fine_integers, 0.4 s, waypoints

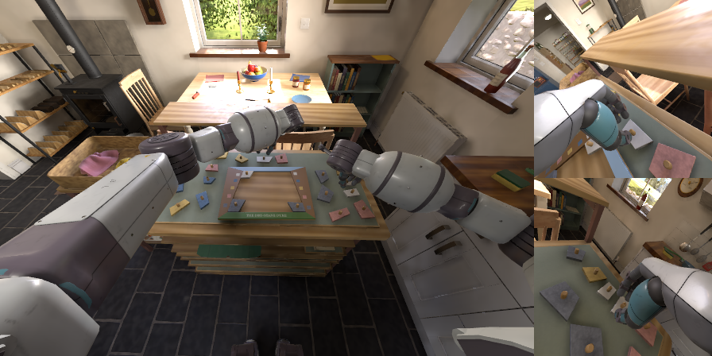R 622 -345 82, 3 -6 -100, 44 -89 7, 26, tips 21 35 153, 34 82 154, 9 81 154. L 833 16 82, 3 5 -100, -40 -92 -6, 27, tips 21 -34 153, 33 -81 155, 9 -82 155. Base. Head 0 49. Camera 137 -2 662, 66 0 -75, 0 -100 0
62246,-34516,8181,29951,6996,186,2614,2123,3480,15292,3375,8155,15402,870,8113,15405,83251,1616,8187,-30212,6282,-244,2665,2125,-3424,15343,3349,-8092,15452,898,-8167,15472,0,0,0,15,8496

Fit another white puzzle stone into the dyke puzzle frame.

61587,-37326,6878,30127,5617,40,2609,2103,3448,15297,3368,8163,15419,873,8153,15417,83584,1011,6937,-30250,5932,-334,2698,2151,-3403,15353,3348,-8100,15452,900,-8111,15510,3,7,2,10,8478
